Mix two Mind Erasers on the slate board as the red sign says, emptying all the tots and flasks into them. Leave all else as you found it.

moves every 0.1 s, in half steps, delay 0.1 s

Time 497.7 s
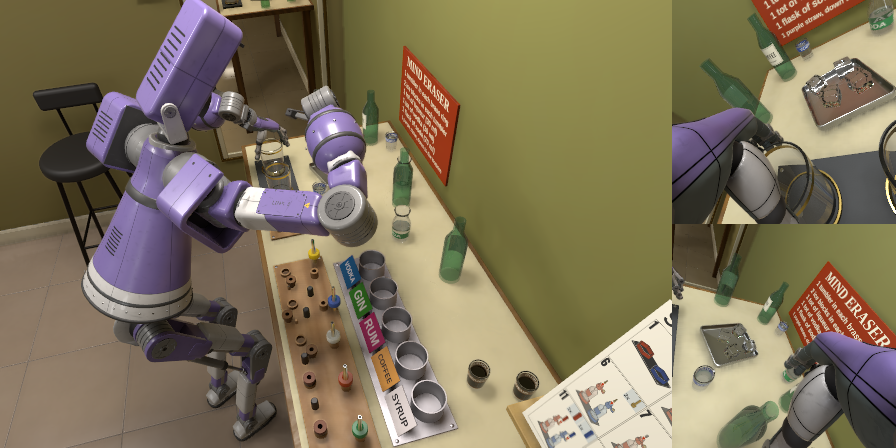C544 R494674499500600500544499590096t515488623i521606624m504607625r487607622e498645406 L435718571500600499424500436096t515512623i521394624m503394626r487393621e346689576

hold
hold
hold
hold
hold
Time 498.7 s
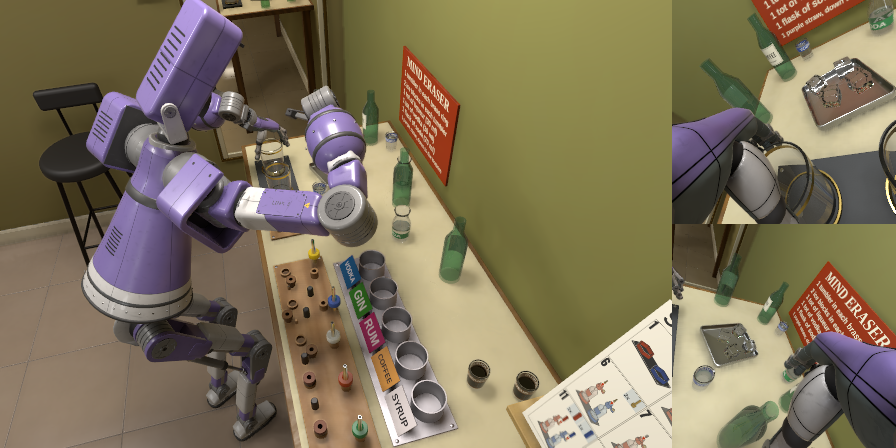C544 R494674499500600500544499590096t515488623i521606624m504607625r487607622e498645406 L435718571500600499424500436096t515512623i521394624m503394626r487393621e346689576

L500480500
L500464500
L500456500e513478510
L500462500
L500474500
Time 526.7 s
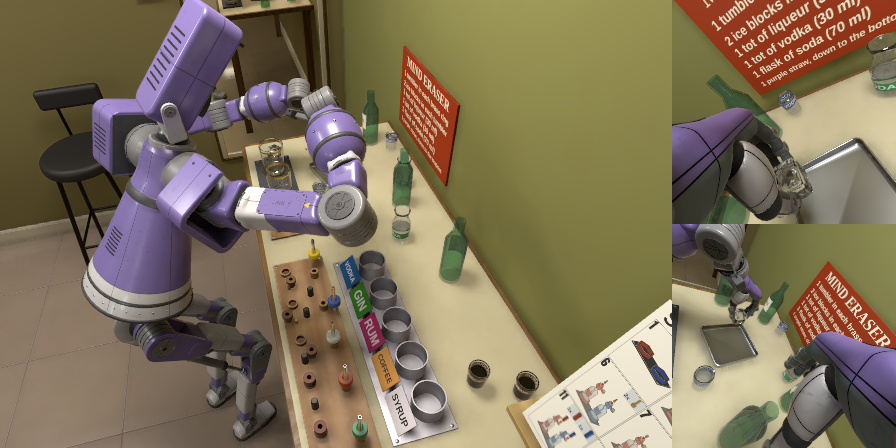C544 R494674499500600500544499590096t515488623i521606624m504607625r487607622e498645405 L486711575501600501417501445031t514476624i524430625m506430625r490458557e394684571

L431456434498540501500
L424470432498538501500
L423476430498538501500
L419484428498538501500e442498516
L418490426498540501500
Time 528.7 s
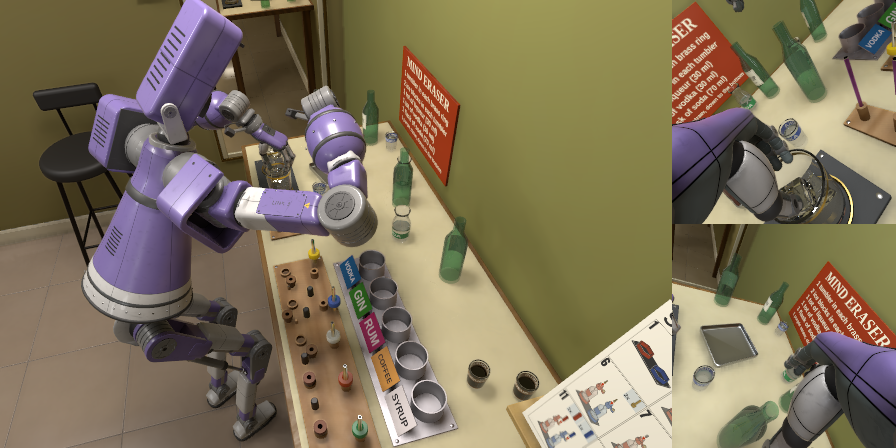C544 R494674499500600500544499590096t515488623i521606624m504607625r487607622e498645406 L444711538500600500401500513037t514479625i524427625m506427625r490458557e359689578

Lr500501505
Lr500501505
R502500499t500507501i500497501m500497500r500497500 L500498500r500501504
R506502491500504500500t500513501i500492501m500491500r500491500 L500490500
R513504478501508502500t500515501i500489501m500488500r500488500 L497480502
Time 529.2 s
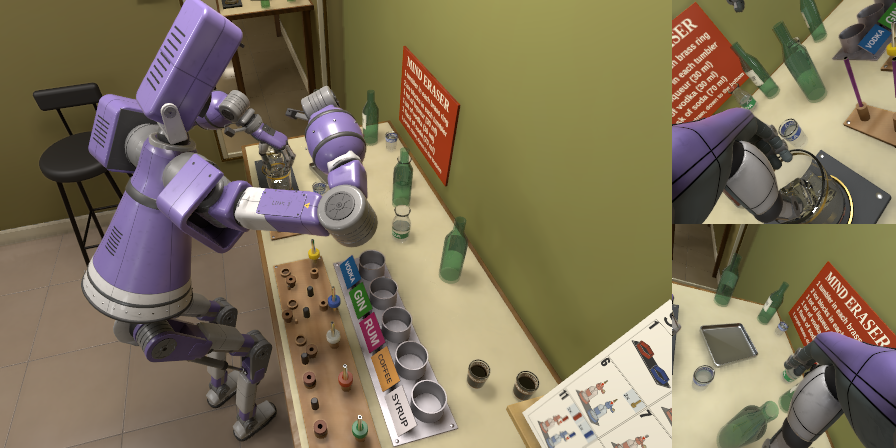C544 R494674499500600500544499590096t515492624i521604625m504605625r487605622e498645405 L444711538500600500401500513040t514481625i524426625m506426625r490460565e359689578

R524512455504516502500t500512500i500487500m500488500r500489500 L488466514
R535520434507524502500t500505500i500489500m500488500r500489500 L475456531t501500500r500500501
R542528416508530501500t500504500i500499500m500498500r500493500 L461450549
R548532407510532503500t500511500i500496500m500497500r500495500 L449446563
R550536400510534503500t500502500i500499500m500499500 L442444573
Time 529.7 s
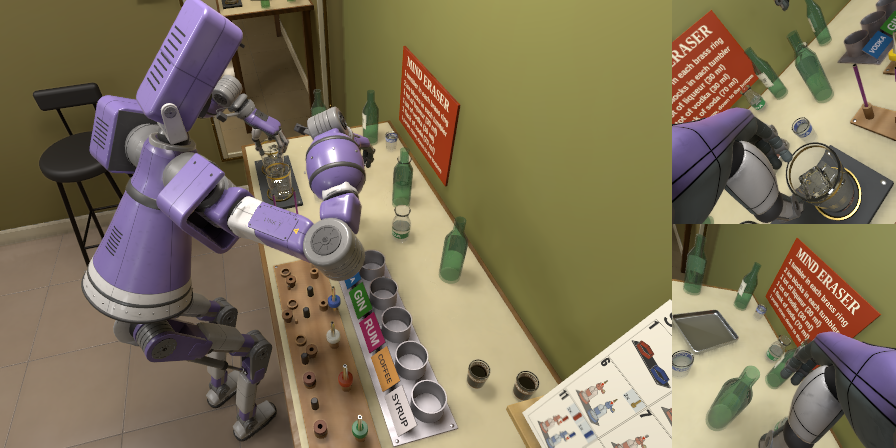C544 R502679484499600506561496579068t515507624i521590626m504590625r487588622e492653392 L438701546500600500401500513040t515481625i524426625m506425625r490460566e354683580

R549536399508534504500t500505500i500495500m500497500e423558423 L441448574e419450495
R548536400508534504500t500495500i500499500m500498500e420560432 L441452574
R546534401508534501500e418556444 L442452576
R546534398507534502500m500499500e418544454 L440454577
R545534397507534502500e419540461 L438456578
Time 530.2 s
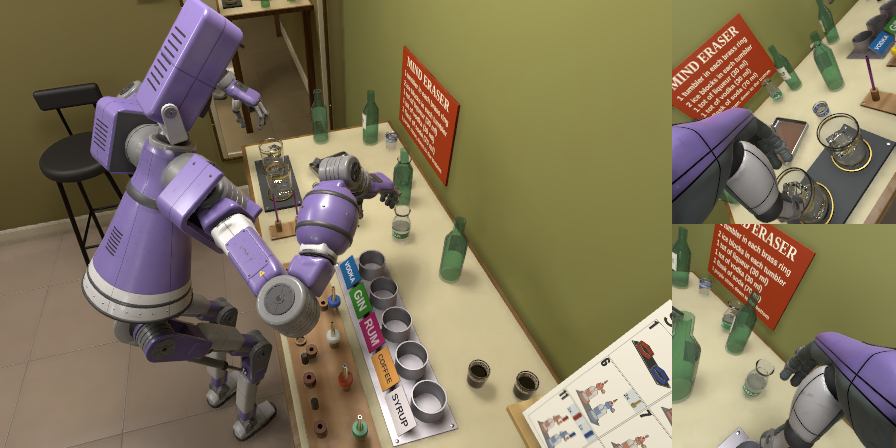C544 R515689457500599515582492556063t515508624i521586625m504587625r487587622e471668372 L422687566500600500401500513040t515481625i524426625m506425625r490460566e334672578

R546534398507532502500e425536469 L441458579
R547536395508534504500e433530477 L441460579
R548530397510532503500e440526483 L449462568
R548530397508534501500e450524490 L456468558
R549528401508532501500e464518495 L470478540
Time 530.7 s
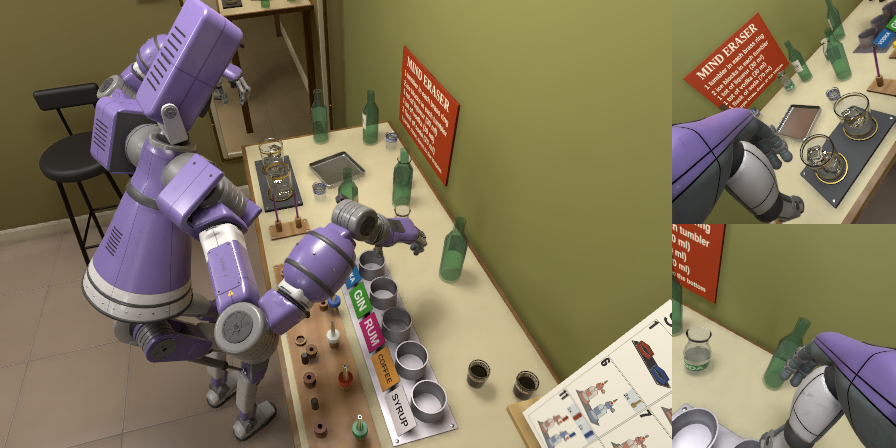C544 R527697430502597523595491529064t515507624i521586625m504587625r487587622e452677364 L407676585501600500401501514040t515481625i524426625m506425625r490460566e323665574

R550530400507532502500e472514496 L482490526
R550528400507534502500e482512499 L493496510
R550528400510534503500e487510500 L498498504
R552530399510534503500e497510502
R553530401507536502500e505508504
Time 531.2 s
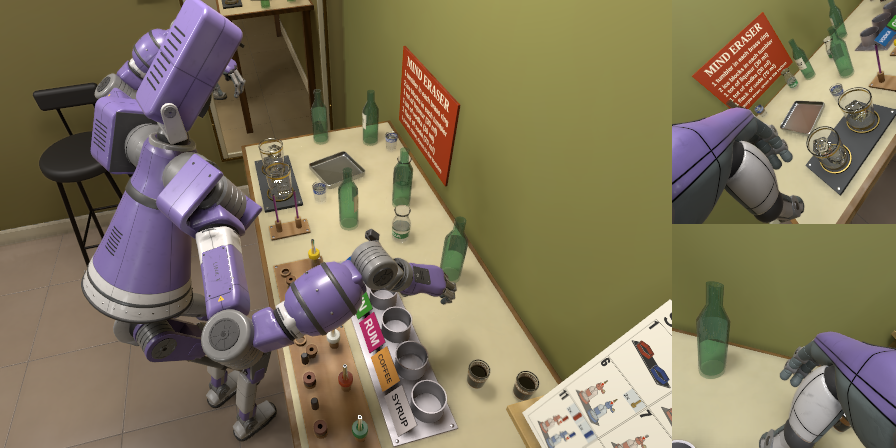C544 R540705404507595530600493499064t515507624i521586625m504587625r487587622e445681364 L404674590500600500401500513040t515481625i524426625m506425625r490460566e322663573

R554528405507536502500e515500504
R554528405510536503500e522502506
R558528404510536503500e529498509
R558530407508536501500e537494510
R554528418507534502500e538492511
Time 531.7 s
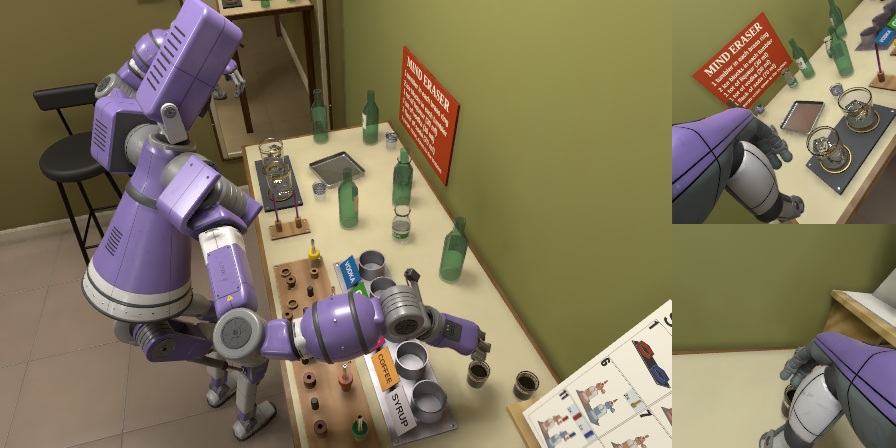C544 R555713378515593534594498466064t515507624i521586625m504587625r487587622e449682365 L404674590500600500401500513040t515481625i524426625m506425625r490460566e322663573

R546526431506530501500e541494512
R534518455504522499500e529492509
R523514470503514500500e521486504
R512506489500506500500
hold
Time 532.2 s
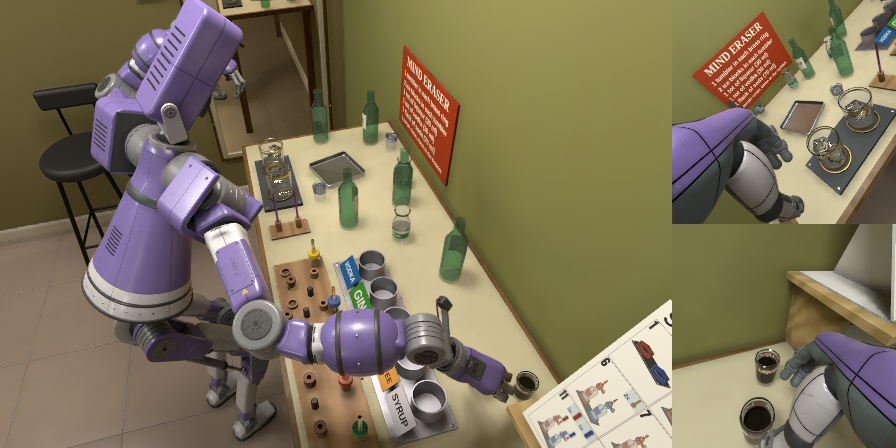C544 R564718364520591535585501448064t515507624i521586625m504587625r487587622e458680367 L404674590500600500401500513040t515481625i524426625m506425625r490460566e322663573

R501498502
hold
R501500502
R502508506
R501516512t500503500i500497500m500497500r500497500
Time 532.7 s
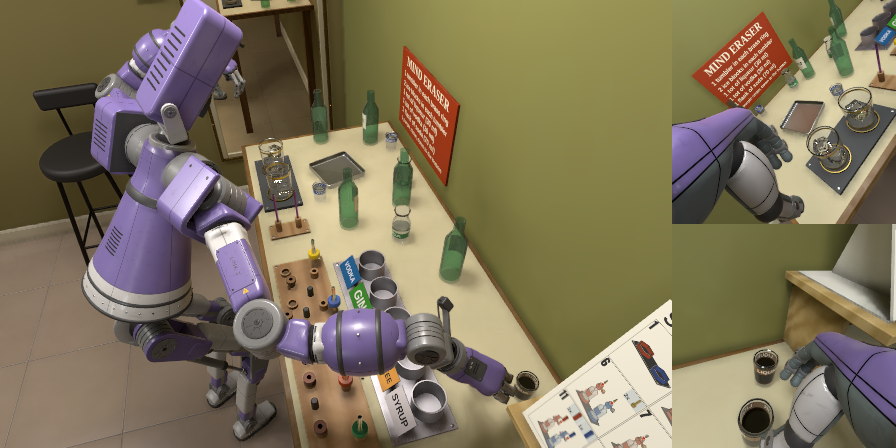C544 R564718364521591535585501448064t515507624i521586625m504587625r487587622e458679367 L404674590500600500401500513040t515481625i524426625m506425625r490460566e322663573

R504530519t500505500i500495500m500495500r500495500
R505544524i500495500m500495500r500495500
R508546521500500497500t500504500i500495500m500495500r500495500e506496501
R508538514t500504500i500495500m500495500r500495500e507490500
R504526509500502500500t500504500i500495500m500495500r500495500e508494501
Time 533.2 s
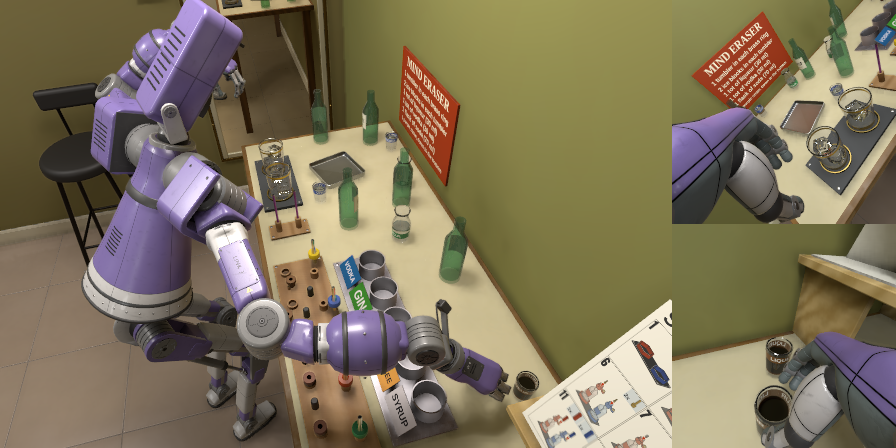C544 R566728369522591535585500448052t515513624i521580625m504580625r487580622e459680368 L404674590500600500401500513040t515481625i524426625m506425625r490460566e322663573

R502516506t500504500i500495500m500495500r500495500e507502502
Rt500504500i500495500m500495500r500495500
Rt500504500i500495500m500495500r500495500
Rt500504500i500495500m500495500r500494500
Rt500505500i500494500m500495500r500494500
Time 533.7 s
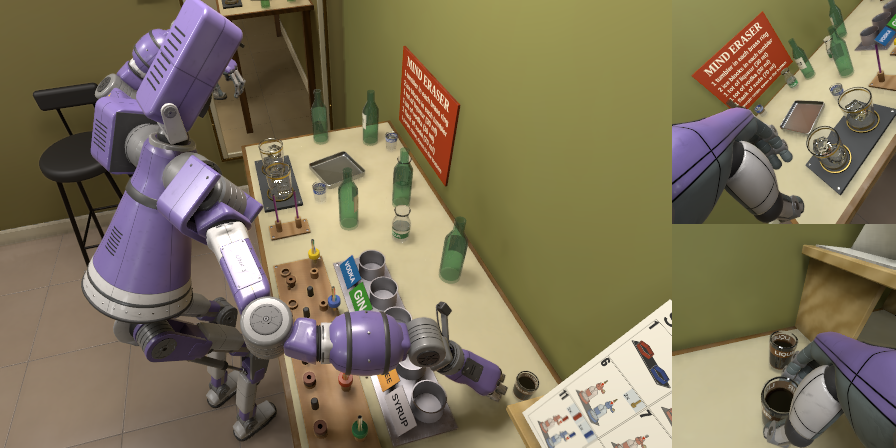C544 R566731370522591535585500447039t515518625i521572626m504572625r487572622e460679368 L404674590500600500401500513040t515481625i524426625m506425625r490460566e322663573

Rt500499500i500499500m500495500r500494500
Rt500502500i500498500m500499500r500495500
Rt501514497i499492498m500498499
Rt502527493i499486496m500495497
R500498500t503534489i499481494m500491496
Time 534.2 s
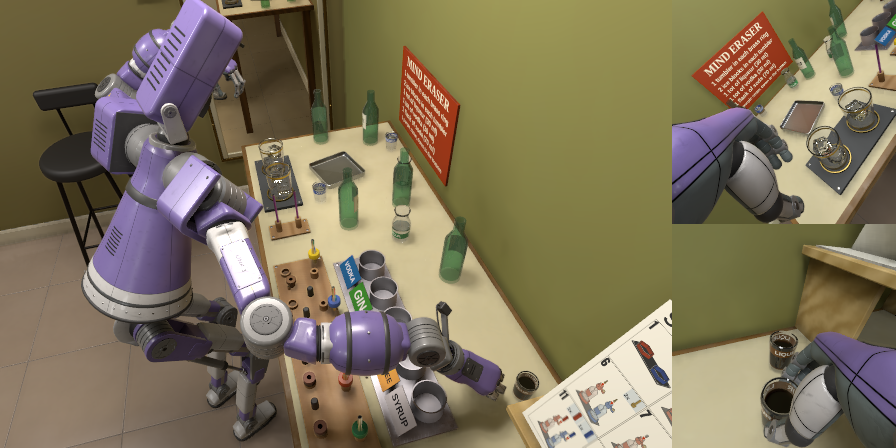C544 R566730370522591535585500447035t515520624i521570626m504569625r487564622e460679368 L404674590500600500401500513040t515481625i524426625m506425625r490460566e322663573

R501488502500498500500t503531490
R500474503499496498500i500479494m501490497r500499500
R494452515498488497500t503530491
R483436528496478495500
R473426550494468495500
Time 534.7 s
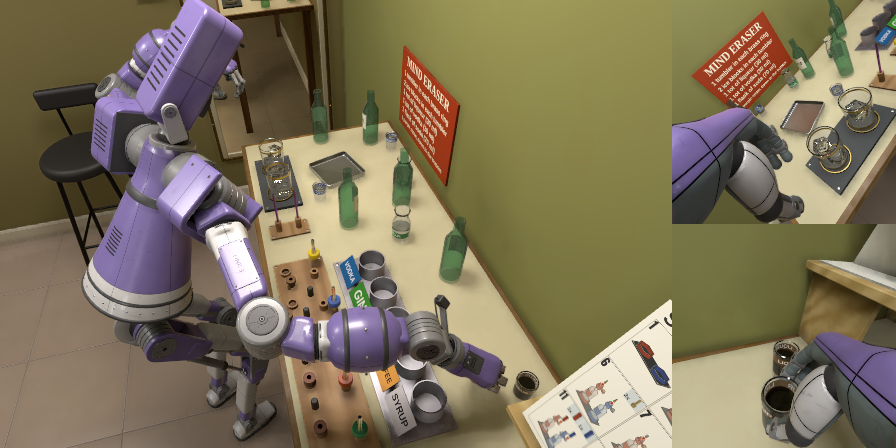C544 R565723372521591535588498452034t515521624i522571626m504569625r487563622e459678367 L404674590500600500401500513040t515481625i524426625m506425625r490460566e322663573

R463426565492464493500e472502489
R457430577494460492500
R454438579494460492500
R449442585492460493500
R447448587494460495500e481500494
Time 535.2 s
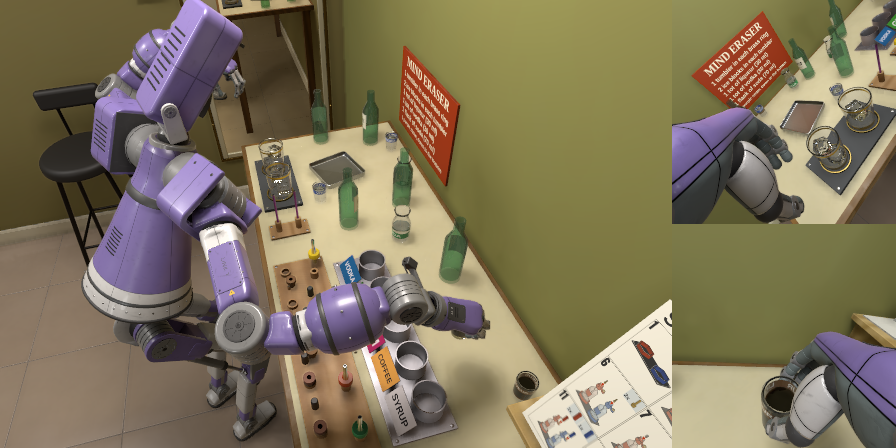C544 R555706390516593534598489484034t514521624i522571626m504569625r487563622e451677364 L404674590500600500401500513040t515481625i524426625m506425625r490460566e322663573

R446452588495460494500e486508498
R446456588494460492500e492504499
R444460589494460492500e497500500
R440460594494460495500e502496499
R442462593495460494500t505531491e508496501
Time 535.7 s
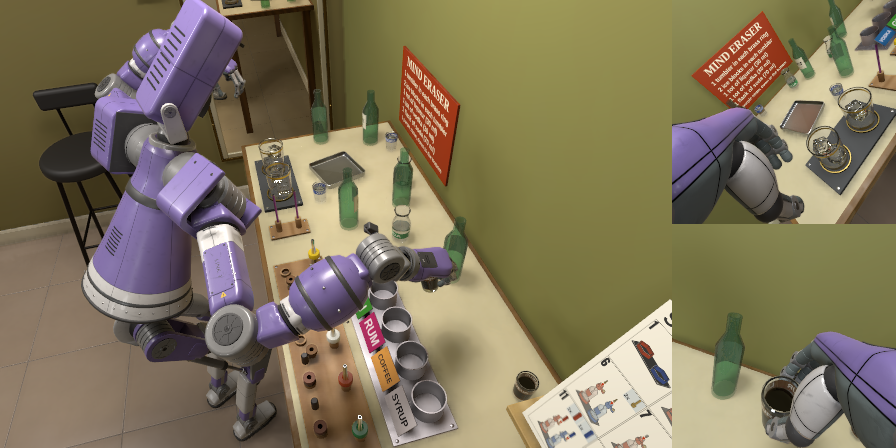C544 R540694413510594532596483520034t514521624i522571626m504569625r487563622e448677363 L404674590500600500401500513040t515481625i524426625m506425625r490460566e322663573

R440466594494460492500e512498503
R440470594494460492500e518494504
R438472594494460495500e528490507
R437476597494460495500e533488508
R438478594494462492500e540486513
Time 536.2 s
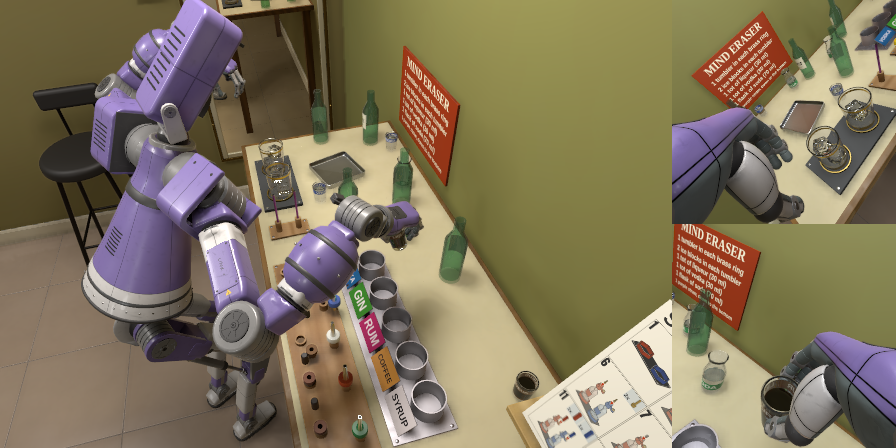C544 R524686438505596529582480554034t516521624i522571626m504569625r487563622e451676364 L404674590500600500401500513040t515481625i524426625m506425625r490460566e322663573

R437480597494460492500e546482515
R436482595492460493500e556480521
R436486598492460493500
R436490598494462495500
R436492598495462494500
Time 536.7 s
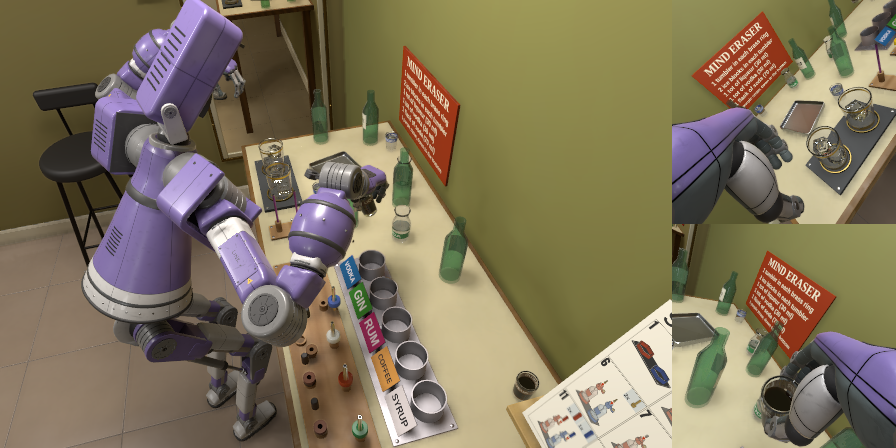C544 R508682463503597523556480580034t516521624i522571626m504569625r487563622e464670368 L404674590500600500401500513040t515481625i524426625m506425625r490460566e322663573

R436494598494460492500
R437498597494462492500
R436502598494462495500
R436504598495462494500
R434506599494460492500e573452598
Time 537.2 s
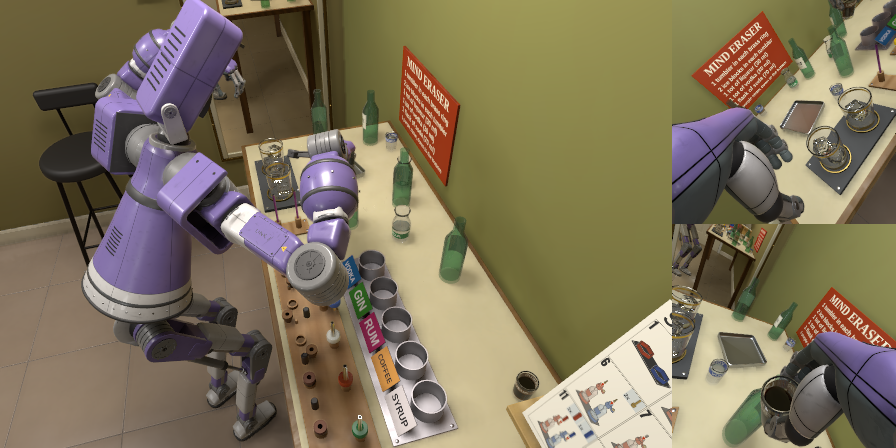C544 R490681489502598517523483596034t516521624i522571626m504569625r487563622e484659382 L404674590500600500401500513040t515481625i524426625m506425625r490460566e322663573

R436510598494462492500e565450604
R437514597494464492500e556452615
R437520597492462493500e548460621
R440522597495462494500e535470628
R440528597495462494500e525480631
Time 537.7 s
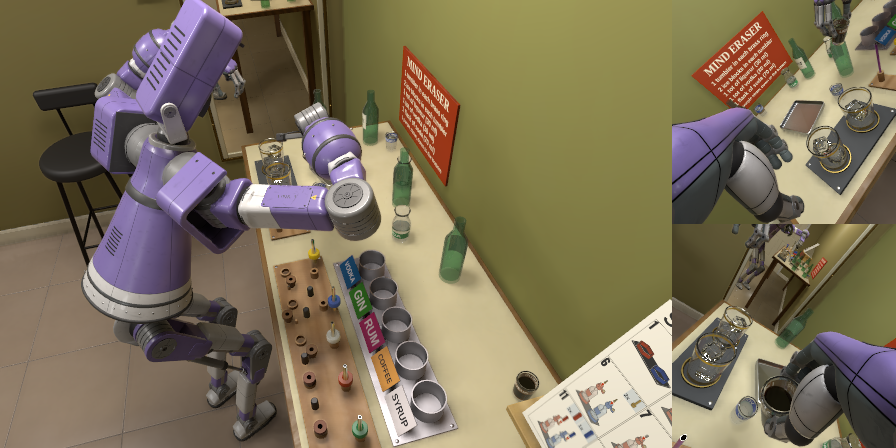C544 R474685514503599511488489599034t516521624i522571626m504569625r487563622e501646412 L404674590500600500401500513040t515481625i524426625m506425625r490460566e322663573

R439534595494462492500e515484634
R440540594494462492500
R445544591495464494500
R452548576495468494500
R461546559496472495500t502533489i498478494m500488497r500498500
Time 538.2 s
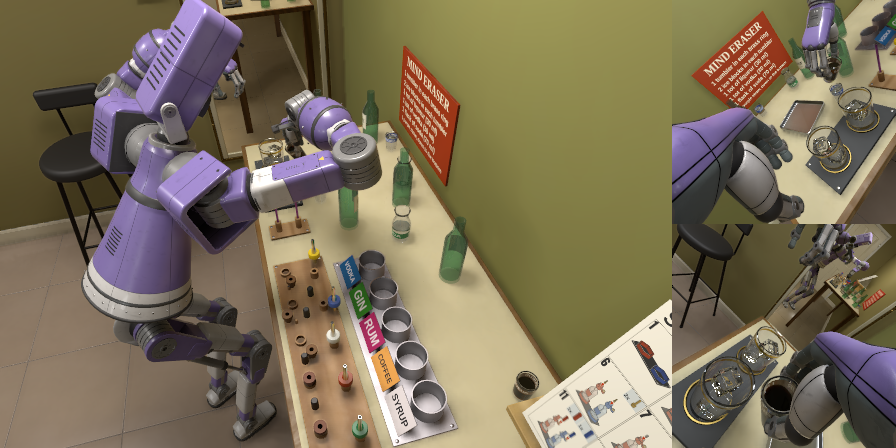C544 R458695538507600507455497589034t516521624i522571626m504569625r487563622e504644447 L404674590500600500401500513040t515481625i524426625m506425625r490460566e322663573

R473538537498480497500
R484526519499488498500
R492512506500494497500e497502512
Re498496504
R500500500
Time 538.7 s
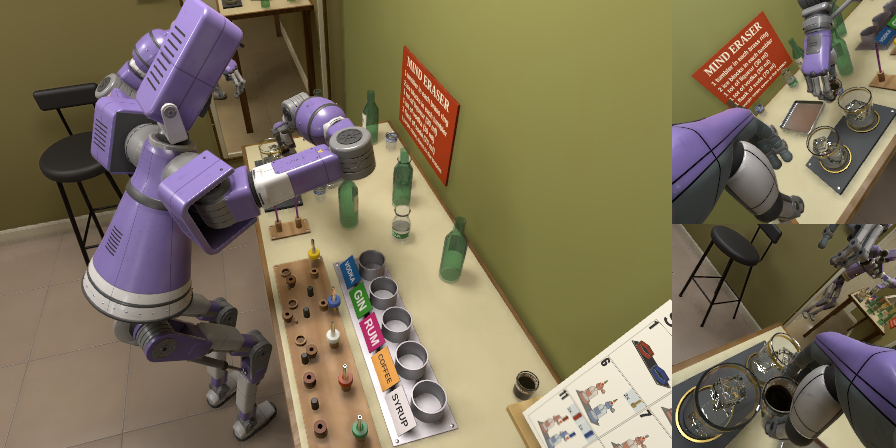C544 R453703545509599506443500582033t515522624i521571626m504569626r487561622e502648460 L404674590500600500401500513040t515481625i524426625m506425625r490460566e322663573

hold
hold
hold
hold
hold
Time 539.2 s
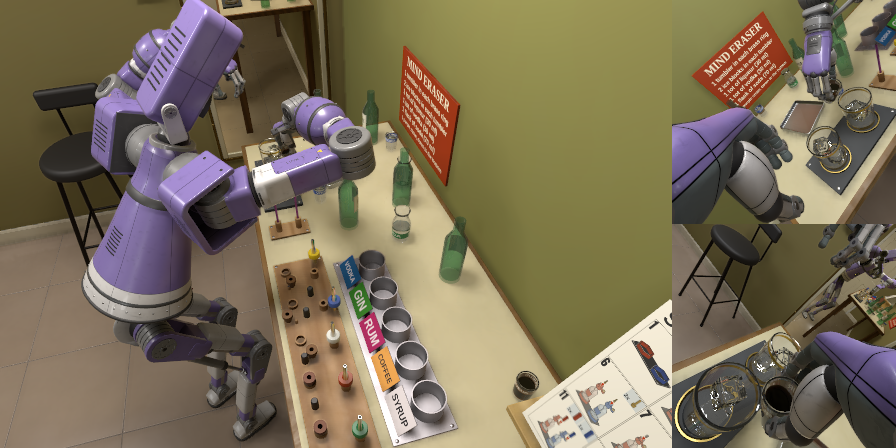C544 R453703545509599506443500582033t515521624i521571626m504569626r487561622e502648460 L404674590500600500401500513040t515481625i524426625m506425625r490460566e322664574

hold
hold
hold
hold
R499500498503500498500
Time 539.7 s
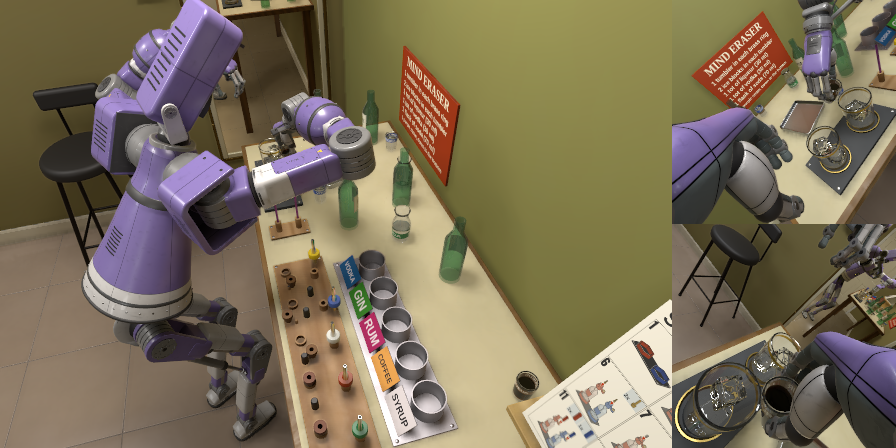C544 R453703545509599506443500582033t515521624i521571626m504569626r487561622e502648460 L404674590500600500401500513040t515481625i524426625m506425625r490460566e322664574

R499502498507500492500
R498506497512500483500
R496510498516502475500
R495510496519502471500
R493510498520500473500e496494508 Le500498500
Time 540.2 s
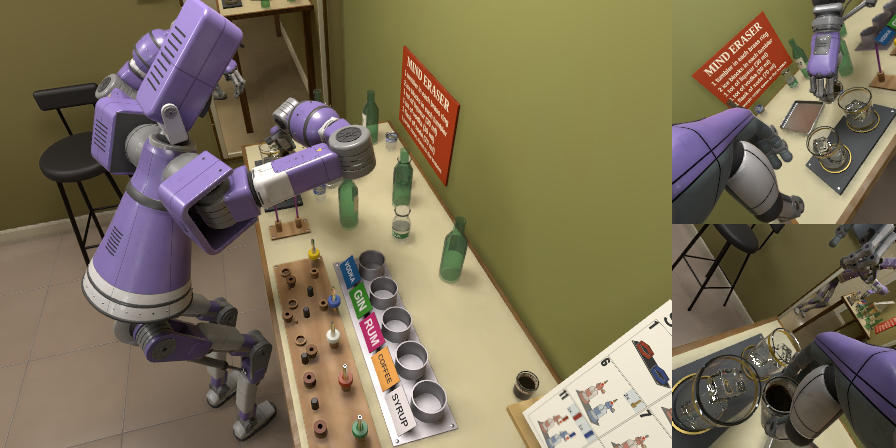C544 R453705545522596515444500583033t515521624i521571626m504569626r487561622e502647460 L404674590500600500401500513040t515481625i524426625m506425625r490460566e322664574

R495508496518500474500
R495506496518500474500
R496504498516500475500
R496504498515500476500
R495504496515500476500
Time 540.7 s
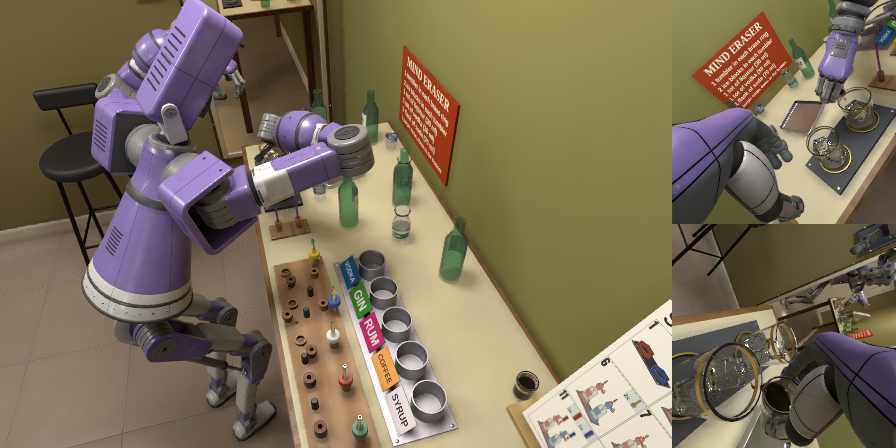C544 R453706545544585530444500583033t515521624i521571626m504569626r487561622e501647463 L404674590500600500401500513040t515481625i524426625m506425625r490460566e322663573

R495504496516500478500
R495502496516498478500
R494504495516498475500
R494504495516500475500
R493502498515500476500e487510530
